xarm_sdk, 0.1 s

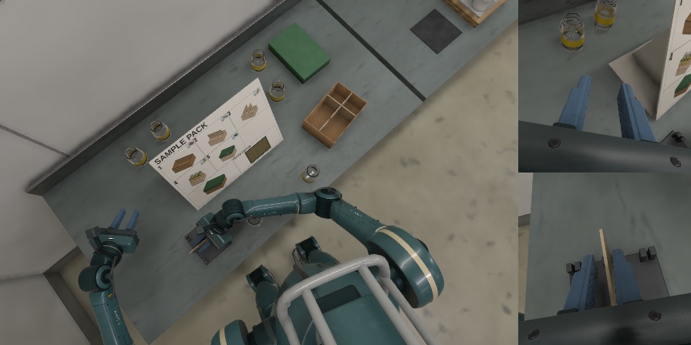R 349 231 72, -14 76 -63, 98 18 0, 18. L 526 348 207, 66 -46 -59, -57 -82 1, 30. Base. Camera 270 49 1121, 18 -11 -98, -50 -87 0
right.set_servo_cartesian([349.2, 231.0, 71.6, 179.7, -50.6, 100.9])
right.set_gripper_position(139)
left.set_servo_cartesian([526.4, 348.2, 207.2, 179.2, -54.1, -33.9])
left.set_gripper_position(232)
base.move(0.0, 0.0, 0.0)

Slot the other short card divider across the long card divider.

right.set_servo_cartesian([349.1, 231.2, 71.6, 179.7, -50.6, 101.1])
